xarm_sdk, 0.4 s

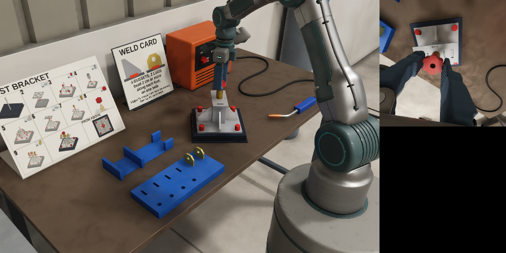R 618 -20 1011, 0 1 -100, 64 -77 -1, 39. Base. Camera -409 708 1640, 72 -42 -55, -49 -87 1
arm.set_servo_cartesian([618.5, -20.5, 1011.0, -179.4, -0.2, 39.5])
arm.set_gripper_position(371)
base.move(0.0, 0.0, 0.0)

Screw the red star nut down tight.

arm.set_servo_cartesian([623.7, -21.2, 1011.6, -180.1, -0.2, 47.5])
arm.set_gripper_position(495)
base.move(0.2, -0.2, 0.0)
